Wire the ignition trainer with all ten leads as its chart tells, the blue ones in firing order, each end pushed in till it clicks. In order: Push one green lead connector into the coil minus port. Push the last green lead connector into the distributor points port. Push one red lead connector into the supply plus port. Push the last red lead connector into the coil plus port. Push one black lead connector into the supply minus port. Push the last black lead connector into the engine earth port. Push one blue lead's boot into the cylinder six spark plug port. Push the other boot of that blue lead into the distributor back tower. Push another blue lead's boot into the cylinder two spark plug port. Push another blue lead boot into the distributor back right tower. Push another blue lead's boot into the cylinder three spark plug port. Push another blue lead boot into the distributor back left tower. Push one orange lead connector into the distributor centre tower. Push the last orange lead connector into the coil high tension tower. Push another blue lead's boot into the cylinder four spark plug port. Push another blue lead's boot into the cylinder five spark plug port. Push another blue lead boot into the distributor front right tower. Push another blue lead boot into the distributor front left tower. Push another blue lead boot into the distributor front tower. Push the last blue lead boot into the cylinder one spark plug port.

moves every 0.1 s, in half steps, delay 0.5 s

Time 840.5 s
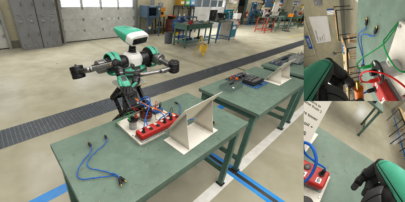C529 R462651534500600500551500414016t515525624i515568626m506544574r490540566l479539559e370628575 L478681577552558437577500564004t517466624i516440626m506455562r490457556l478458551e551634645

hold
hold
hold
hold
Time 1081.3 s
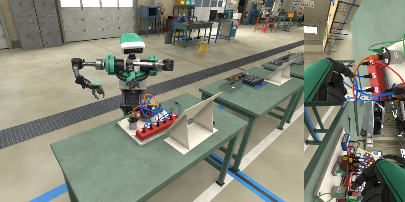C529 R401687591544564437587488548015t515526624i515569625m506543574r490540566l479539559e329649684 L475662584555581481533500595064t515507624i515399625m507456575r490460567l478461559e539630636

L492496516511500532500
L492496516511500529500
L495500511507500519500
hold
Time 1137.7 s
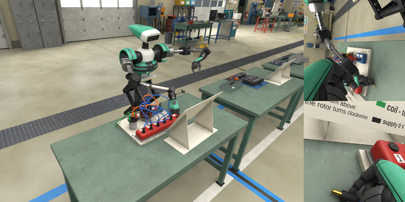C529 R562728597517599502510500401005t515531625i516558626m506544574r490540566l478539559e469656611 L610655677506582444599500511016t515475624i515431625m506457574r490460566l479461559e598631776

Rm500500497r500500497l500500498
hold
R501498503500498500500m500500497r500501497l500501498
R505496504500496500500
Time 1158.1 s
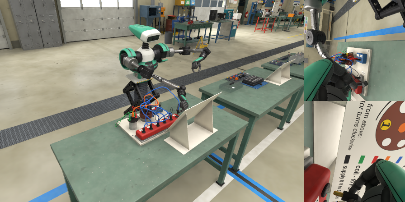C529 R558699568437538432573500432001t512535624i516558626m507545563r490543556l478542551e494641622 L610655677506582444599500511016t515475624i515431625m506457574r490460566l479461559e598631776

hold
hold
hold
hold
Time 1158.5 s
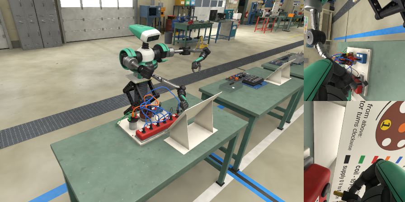C529 R558699568437538432573500432001t512535624i516558626m507545563r490543556l478542551e494641622 L610655677506582444599500511016t515475624i515431625m506457574r490460566l479461559e598631776

hold
hold
hold
hold
hold
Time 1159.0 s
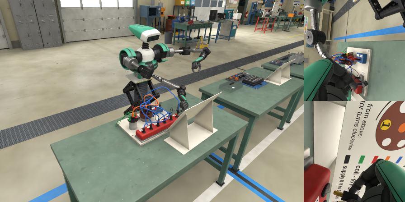C529 R558699568437538432573500432001t512535624i516558626m507545563r490543556l478542551e494641622 L610655677506582444599500511016t515475624i515431625m506457574r490460566l479461559e598631776

hold
hold
hold
hold
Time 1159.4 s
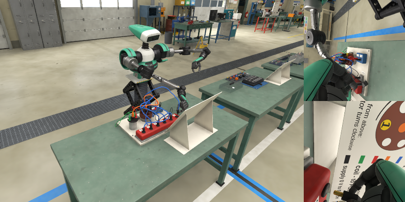C529 R558699568437538432573500432001t512535624i516558626m507545563r490543556l478542551e494641622 L610655677506582444599500511016t515475624i515431625m506457574r490460566l479461559e598631776

hold
hold
hold
hold
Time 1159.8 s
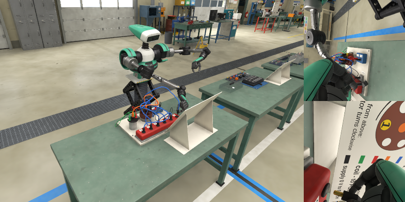C529 R558699568437538432573500432001t512535624i516558626m507545563r490543556l478542551e494641622 L610655677506582444599500511016t515475624i515431625m506457574r490460566l479461559e598631776

hold
R498500499t507535483i507466481
R496500498t506531486i506469484
R497502496t505528488i505472486
R497502496t505526489i505474488
Rt505525490i505475489
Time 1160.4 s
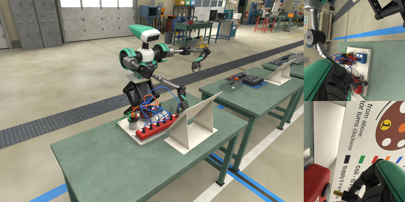C529 R558699568437538432573500432001t512535624i516558626m507545563r490543556l478542551e494641622 L610655677506582444599500511016t515475624i515431625m506457574r490460566l479461559e598631776

R498498499t504524491i504476490
Rt504523491i504477490
hold
Ri503478490
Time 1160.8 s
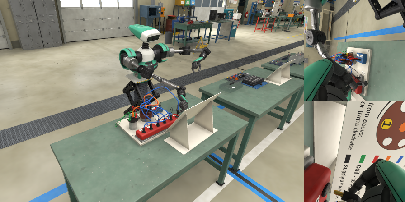C529 R558699568437538432573500432002t512535624i516559626m507545563r490543556l478542551e494642622 L610655677506582444599500511016t515475624i515431625m506457574r490460566l479461559e598631776

Rt503522492
Rt505521492
Ri504479491
Ri504479491
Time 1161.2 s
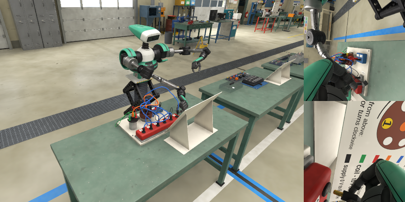C529 R558699568437538432573500432002t512535624i519558626m507545563r490543556l478542551e494641622 L610655677506582444599500511016t515475624i515431625m506457574r490460566l479461559e598631776

hold
Rt504513496i491489495m500501499
Rt504503500i495499500
Rt505503499i497498499m499500500r500500501
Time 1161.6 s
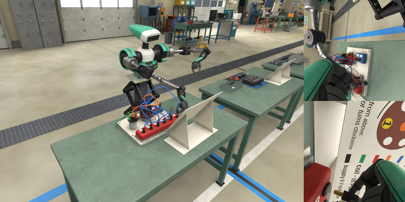C529 R558699568437538432573500432002t513535624i520558626m507545563r490543556l478542551e494641622 L610655677506582444599500511016t515475624i515431625m506457574r490460566l479461559e598631776

Rt506494504i498506504m499498512r500497511l501497509
Rt506495504
Ri498504503r500498508
Rt507499501i499501500m500501502r500500502l500500502
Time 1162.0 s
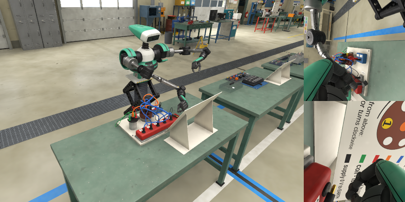C529 R558699568437538432573500432000t509547620i519546622m507545562r490543556l478542551e494641622 L610655677506582444599500511016t515475624i515431625m506457574r490460566l479461559e598631776

Rt507500501i500499500m500500498r500500498l500501498
Rt507500500m500500497r500500497l500500497
Ri501501500m500500497r500500497
Rt506499500m500500497r500500497l500500498
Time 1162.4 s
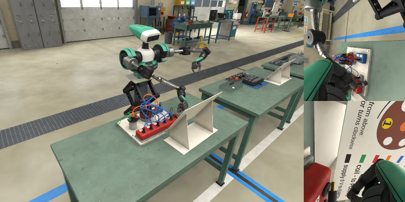C529 R558699568437538432573500432000t508545622i517549625m506543574r490540566l479539559e494641622 L610655677506582444599500511016t515475624i515431625m506457574r490460566l479461559e598631776

Ri501501500m500500497r500501498
Rr500501498l500501498
Ri500501501
Ri500502501
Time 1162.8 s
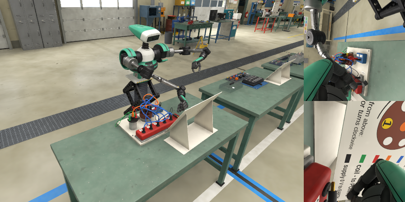C529 R558699568437538432573500432000t508545622i518547624m506544571r490540563l479539557e494641622 L610655677506582444599500511016t515475624i515431625m506457574r490460566l479461559e598631776

Rt504498501
hold
Rt504498500
hold
Ri501502501
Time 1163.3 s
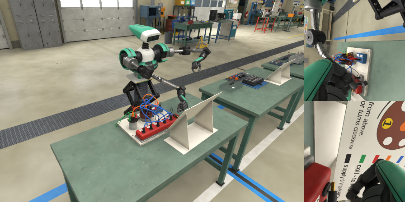C529 R558699568437538432573500432000t509545622i519548624m506544568r490541561l478540555e494641622 L610655677506582444599500511016t515475624i515431625m506457574r490460566l479461559e598631776

hold
Ri501503501
hold
hold
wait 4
